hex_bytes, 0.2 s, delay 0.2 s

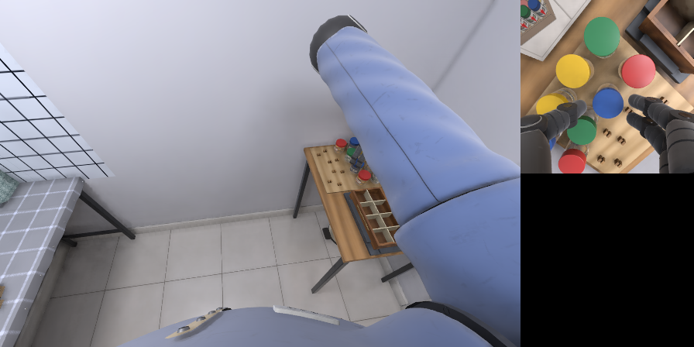R 482 788 703, 1 100 0, -70 1 -72, 62, tips 0 -43 177, 15 41 178, -15 41 178. Base. Camera 889, 0 79 61, 100 0 0

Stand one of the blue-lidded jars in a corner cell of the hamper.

7FD801859800800800979800800800800800800800800800800800800
